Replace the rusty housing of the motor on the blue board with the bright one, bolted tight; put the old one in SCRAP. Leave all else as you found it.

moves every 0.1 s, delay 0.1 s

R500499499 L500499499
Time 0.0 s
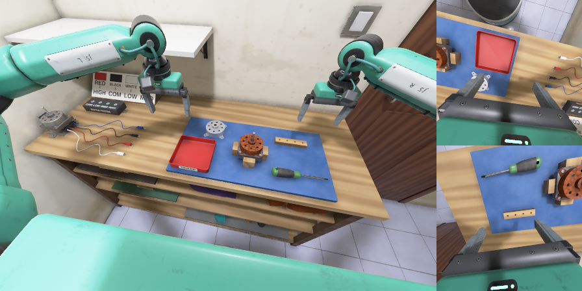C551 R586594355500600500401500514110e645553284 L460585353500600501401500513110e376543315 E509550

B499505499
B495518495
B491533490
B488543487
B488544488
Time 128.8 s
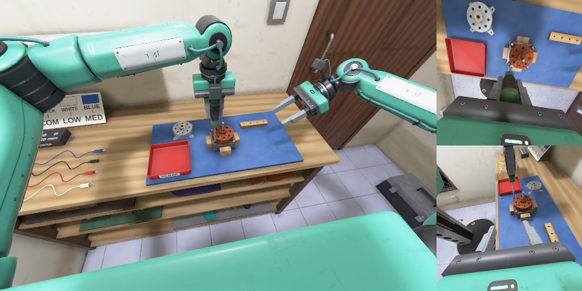C551 R550588353420558484480499598060e652562289 L497585350500600500593500538029e411535314 E490550

L498500499500439500500e501487497
L499500499500439501500
L499500499500439501500
L499498499500443501500
L499492499500463501500
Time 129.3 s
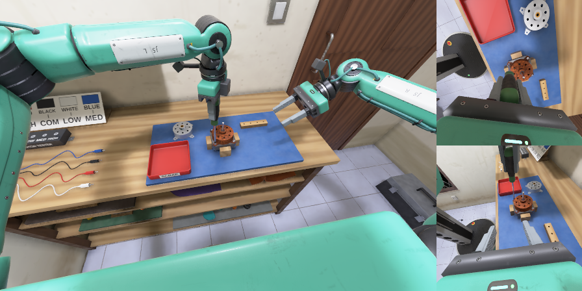C551 R550588353420558484480499598060e652562289 L497585350500600499509500600029e412528312 E490550

L499486499500489501500
L499487498501522500500
L499494498500548499500
L499499499500561500500
L499499499500562500500
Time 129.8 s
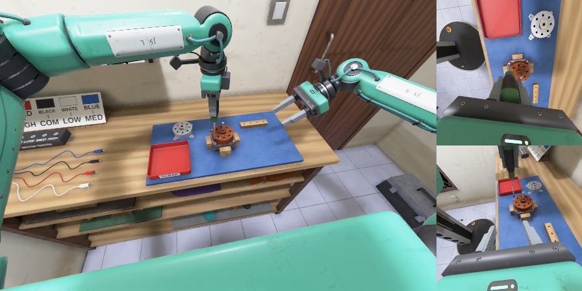C551 R550588353420558484480499598060e652562289 L497581350500600499531501595029e412529312 E490550

L500499498500562500500
L500499498500562499500
L499499499500563499500
L499499499501563499500
L499499499501562499500
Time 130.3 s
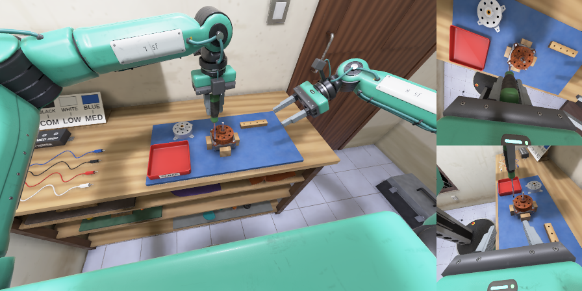C551 R550588353420558484480499598060e652562289 L497581350500600500599500513029e412535314 E490550

L499499498500562500500
L499499499500562500500
L500499499500563500500
L499499499500563499500
L499499498500562499500
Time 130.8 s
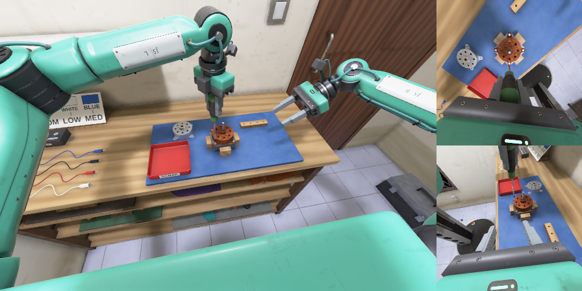C551 R550588353420558484480499598060e652562289 L497581350500600500555500416029e412540315 E490550

L499499498500562499500
L500499498500563500500
L500499499501563500500
L500499499500562500500
L499499498500562500500
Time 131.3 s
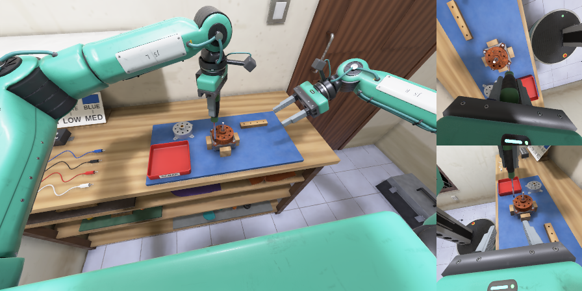C551 R550588353420558484480499598060e652562289 L497581350500600501449501414029e412544315 E490550

L499499498500559499500
L499499499500538499500
L499499499500515500500
hold
hold
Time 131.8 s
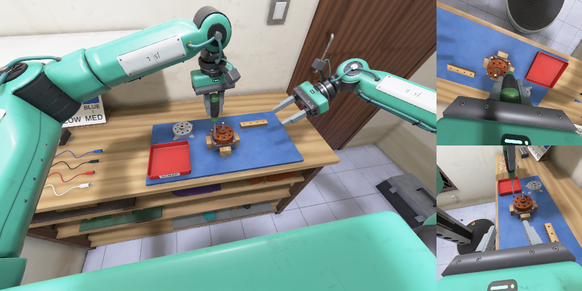C551 R550588353420558484480499598060e652562289 L497581350500600500406500465029e412545316 E490550

L499503499500519500500
L499507498500535500500
L499509498500528499500
L499508498501507499500
L499504499501478500500
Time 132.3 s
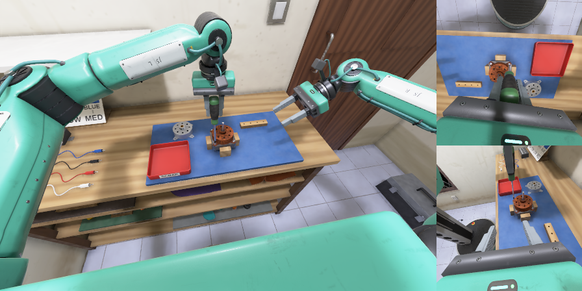C551 R550588353420558484480499598060e652562289 L497584350501600500400501498029e412548316 E490550

L499501499500456500500
L499501499500444500500
L499501499500442500500
L499501499500441500500
L499501499500441500500e499495499
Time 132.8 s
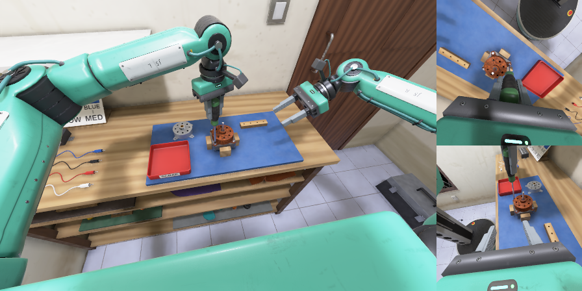C551 R550588353420558484480499598060e652562289 L497585350500600501433501426029e412546316 E490550

L499501499500441500500
L499501499500442500500
L499501499500442500500
L499501499500441500500
L498501499500441500500
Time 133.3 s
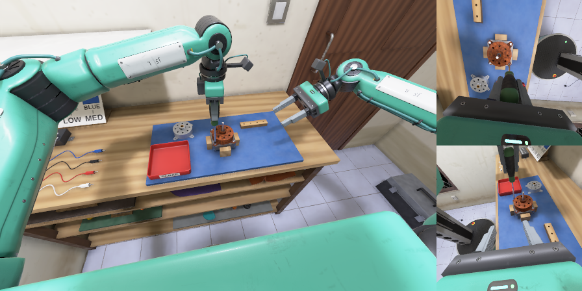C551 R550588353420558484480499598060e652562289 L497585350500600501529501404029e412543315 E490550

L498501499500441500500
L498501499500442500500
L499501499500442501500
L499501499500441501500
L499499499500445500500
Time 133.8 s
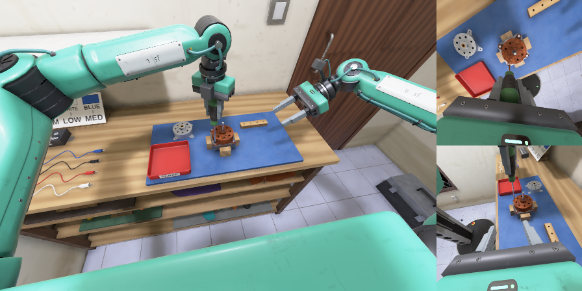C551 R550588353420558484480499598060e652562289 L497585350500600501597501476029e412540315 E490550

L498493499500464500500
L498487499
L499488499
hold
L500498498
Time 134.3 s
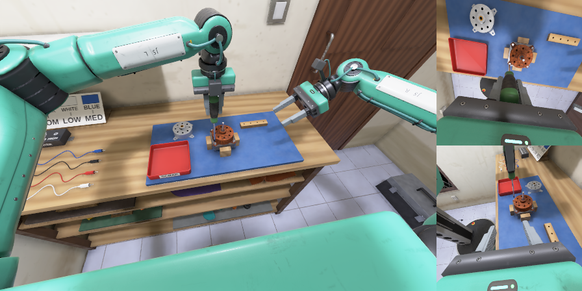C551 R550588353420558484480499598060e652562289 L497581350499600500598501518029e412537314 E490550

hold
R499499499500500500460 L498497499
R499499499499501500460 L494491498
R497500500499503499460 L488485496
R493502502496508497480 L478481493
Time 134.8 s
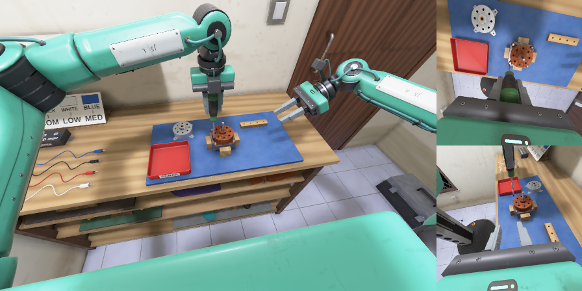C551 R549588353420558485482501598016e652562289 L495578349499600500598500518029e410536313 E490550

R488504505493515495500 L467482490
R482507510489524493500 L455485487
R478509513486531491500 L447489484
R477511514484534489500 L443492482e452499475
R477511514484535489500 L441493482
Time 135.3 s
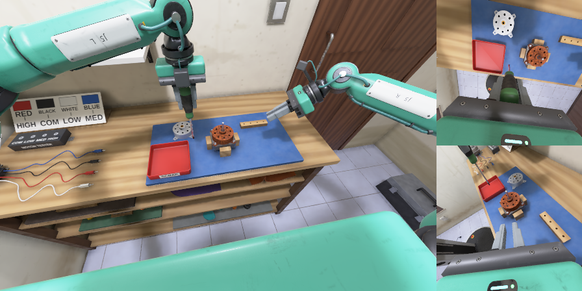C551 R541593359427568506526520594015e650561293 L472572342500600501598500518029e389534303 E490550

R478511513484536489500 L441493482
R479511513483536489500 L441493482
R479511513483536489500 L440493481
R479511512484537489500e468489541 L440494482e458495456
R479511511484537489500e463488542 L440494482e461493453
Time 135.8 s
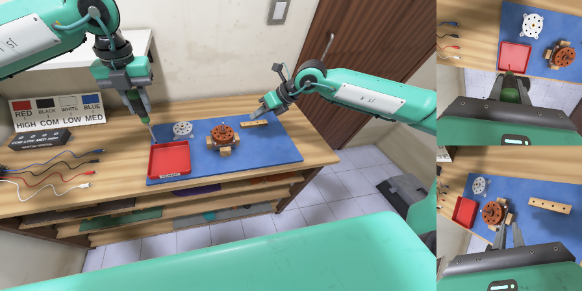C551 R530599366452585522580531551015e638558310 L442569333499600501598500518029e366535283 E490550

R480510510484536489500e458489543 L441493481e464502454
R479511509483536489500e454491541 L441493481e468509456
R479511509483536489500e451491539 L441494482e472509456
R479511508484536489500e450492535 L442494482
R480510507484535489500 L445494482
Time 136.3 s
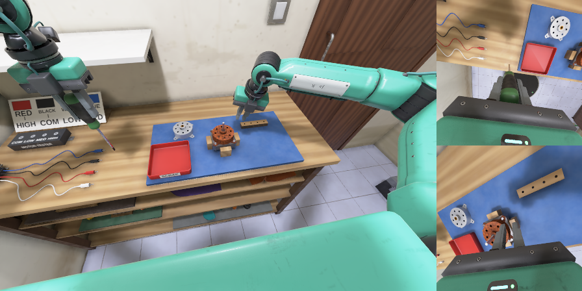C551 R519605371485598515597518483015e615552330 L412566323499600501598500518029e350538259 E490550

R482510505486531491500 L453494485
R486511504489525493500 L463495488500500500500
R492511503493517495500 L480497493
R497510501496509497500
R500506500
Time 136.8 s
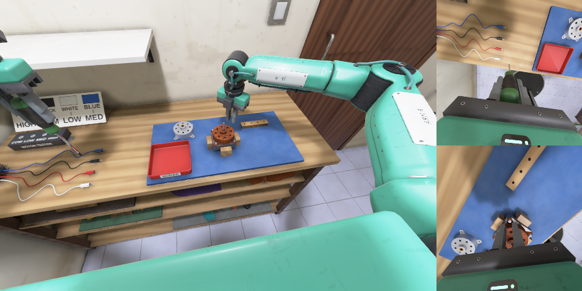C551 R512611374500600501584500445015e599553338 L396565318500600500598500518029e346541247 E490550

R501502499500501500500
hold
hold
hold
hold
R502499500 L502498500
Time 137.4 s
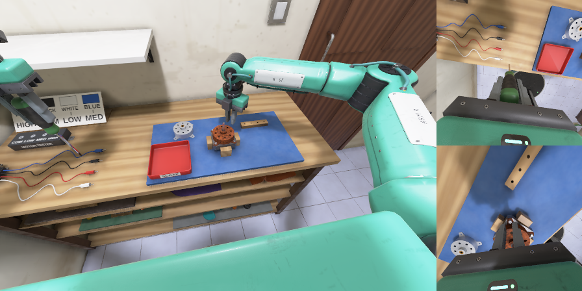C551 R512612374501600501583500445015e599553338 L396565318500600500598500518029e346541247 E490550

R503499500 L503498500
hold
hold
hold
R501506498
R501513498
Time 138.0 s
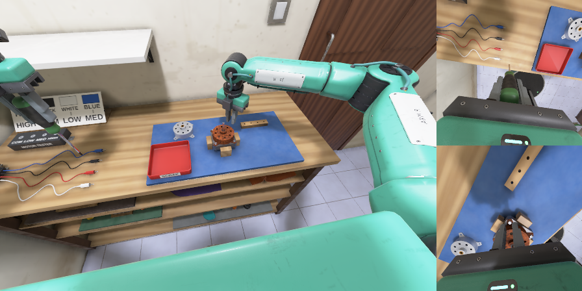C551 R513612374501600501583500445015e599554338 L396564319500600500598500518029e346541247 E490550

R502518498499500501500
R501517499
R501514499
R501509499
hold
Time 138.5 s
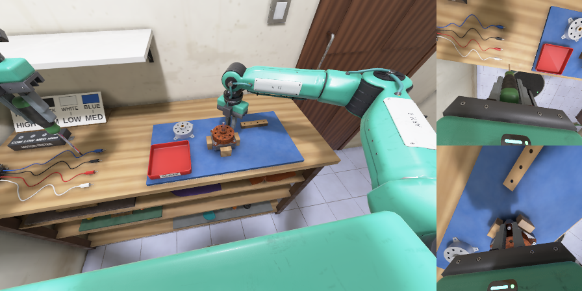C551 R513620373500600500583500445015e599558338 L396565319500600500598500518029e346541247 E490550

hold
R500500499
hold
hold
R501501499
R501503499
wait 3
R501503499500500500485
hold
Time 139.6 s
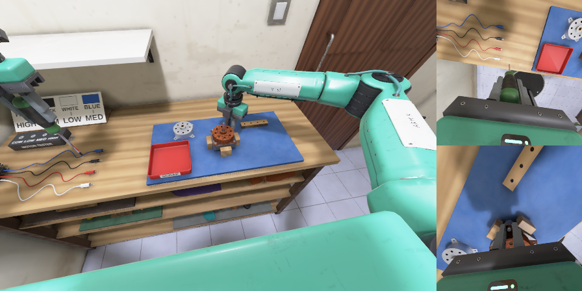C551 R513621374500600500583500445015e599558338 L396565319500600500598500518029e346541248 E490550

hold
hold
R501500499
R501496499
R501489499
R501480499
